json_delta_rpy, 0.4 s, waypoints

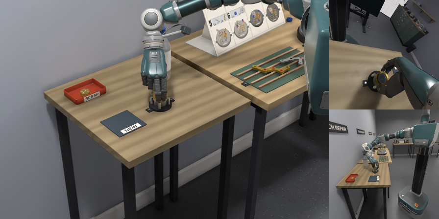R 494 -287 47, -2 -1 -100, -18 98 -1, 39, tips 15 19 124, 24 73 125, 6 73 124, -10 42 56, -22 42 51. Base. Camera 275 1134 946, 12 -82 -56, -99 -14 -1

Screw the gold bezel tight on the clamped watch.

{"arm": {"position": {"x": 0.1, "y": 0.2, "z": -0.5}, "rotation": {"roll": 0.0, "pitch": -0.3, "yaw": -23.7}, "grip": 0.25, "thumb": {"thumb_x": 3.0, "thumb_y": 15.0, "thumb_z": -2.0}, "index": {"index_x": -0.8, "index_y": -5.1, "index_z": -0.9}, "middle": {"middle_x": -0.1, "middle_y": -5.4, "middle_z": -1.2}, "ring": {"ring_x": 0.0, "ring_y": 1.0, "ring_z": 0.0}, "little": {"little_x": 0.4, "little_y": 0.0, "little_z": 0.0}}, "base": {"forward": 0.1, "left": 0.0, "turn_left": 0.0}}
